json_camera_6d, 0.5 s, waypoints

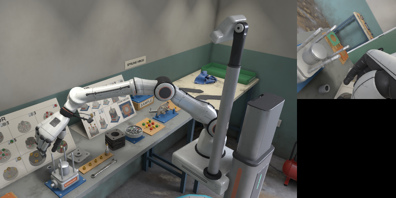R -472 250 1203, -35 80 48, -46 29 -84, 19, tips 21 38 177, 22 95 178, 9 62 106, -14 57 94, -30 55 85. Base. Camera 875, 5 -90 -43
{"arm": {"position": [-0.472, 0.250, 1.203], "rotation": [0.811, 0.518, -0.270, -0.465, 0.291, -0.836], "gripper": 0.019, "thumb": [0.021, 0.038, 0.177], "index": [0.022, 0.095, 0.178], "middle": [0.009, 0.062, 0.106], "ring": [-0.014, 0.057, 0.094], "little": [-0.030, 0.055, 0.085]}, "base": [0.000, 0.000, 0.000]}

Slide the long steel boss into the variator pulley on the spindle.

{"arm": {"position": [-0.475, 0.311, 1.213], "rotation": [0.820, 0.482, -0.308, -0.483, 0.295, -0.824], "gripper": 0.019, "thumb": [0.022, 0.037, 0.177], "index": [0.021, 0.095, 0.178], "middle": [0.008, 0.062, 0.106], "ring": [-0.014, 0.057, 0.094], "little": [-0.030, 0.055, 0.085]}, "base": [0.000, 0.000, 0.000]}
